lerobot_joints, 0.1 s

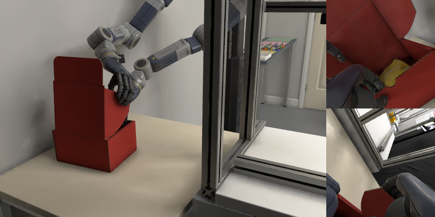R joints 20 52 -48 53 73 -60 -94, 660 -87 214, 47 7 -88, -1 100 7, 40, tips 15 19 124, 21 74 125, 4 74 125, -12 75 122, -27 77 109. L joints -61 49 53 27 -105 -38 83, 586 -159 101, 34 3 -94, -94 -5 -34, 0, tips 16 -42 123, 24 -55 125, 4 -55 124, -13 -54 123, -27 -58 109. Torso joints 742. Base. Camera 1452 559 549, -81 -49 -34, -51 86 -3
{"right_j1.pos": 20.5, "right_j2.pos": 52.0, "right_j3.pos": -47.6, "right_j4.pos": 52.5, "right_j5.pos": 73.4, "right_j6.pos": -59.9, "right_j7.pos": -93.8, "right_grip.pos": 42, "right_thumb_x.pos": 15.2, "right_thumb_y.pos": 19.4, "right_thumb_z.pos": 124.2, "right_index_x.pos": 20.8, "right_index_y.pos": 74.4, "right_index_z.pos": 125.4, "right_middle_x.pos": 3.8, "right_middle_y.pos": 74.2, "right_middle_z.pos": 124.8, "right_ring_x.pos": -12.3, "right_ring_y.pos": 74.9, "right_ring_z.pos": 122.0, "right_little_x.pos": -27.2, "right_little_y.pos": 77.3, "right_little_z.pos": 109.1, "left_j1.pos": -60.8, "left_j2.pos": 49.4, "left_j3.pos": 53.4, "left_j4.pos": 26.9, "left_j5.pos": -105.2, "left_j6.pos": -37.8, "left_j7.pos": 83.4, "left_grip.pos": 0, "left_thumb_x.pos": 16.2, "left_thumb_y.pos": -42.1, "left_thumb_z.pos": 122.9, "left_index_x.pos": 23.9, "left_index_y.pos": -54.6, "left_index_z.pos": 124.6, "left_middle_x.pos": 4.2, "left_middle_y.pos": -55.4, "left_middle_z.pos": 124.2, "left_ring_x.pos": -13.0, "left_ring_y.pos": -54.4, "left_ring_z.pos": 122.9, "left_little_x.pos": -26.6, "left_little_y.pos": -58.3, "left_little_z.pos": 109.3, "t1.pos": 742.0, "forward.pos": 0.0, "left.pos": 0.0, "turn_left.pos": 0.0}

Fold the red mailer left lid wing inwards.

{"right_j1.pos": 20.5, "right_j2.pos": 53.1, "right_j3.pos": -47.7, "right_j4.pos": 51.4, "right_j5.pos": 74.0, "right_j6.pos": -61.4, "right_j7.pos": -97.9, "right_grip.pos": 41, "right_thumb_x.pos": 14.7, "right_thumb_y.pos": 19.2, "right_thumb_z.pos": 123.7, "right_index_x.pos": 20.8, "right_index_y.pos": 72.0, "right_index_z.pos": 125.2, "right_middle_x.pos": 3.8, "right_middle_y.pos": 74.3, "right_middle_z.pos": 124.9, "right_ring_x.pos": -12.3, "right_ring_y.pos": 74.7, "right_ring_z.pos": 122.0, "right_little_x.pos": -27.5, "right_little_y.pos": 77.7, "right_little_z.pos": 109.1, "left_j1.pos": -61.0, "left_j2.pos": 49.3, "left_j3.pos": 53.4, "left_j4.pos": 27.0, "left_j5.pos": -105.2, "left_j6.pos": -37.8, "left_j7.pos": 83.4, "left_grip.pos": 0, "left_thumb_x.pos": 14.7, "left_thumb_y.pos": -60.6, "left_thumb_z.pos": 114.7, "left_index_x.pos": 20.0, "left_index_y.pos": -38.0, "left_index_z.pos": 116.6, "left_middle_x.pos": 4.1, "left_middle_y.pos": -53.1, "left_middle_z.pos": 123.0, "left_ring_x.pos": -12.8, "left_ring_y.pos": -52.4, "left_ring_z.pos": 121.8, "left_little_x.pos": -27.0, "left_little_y.pos": -58.1, "left_little_z.pos": 109.2, "t1.pos": 742.0, "forward.pos": -0.2, "left.pos": 0.0, "turn_left.pos": 0.0}
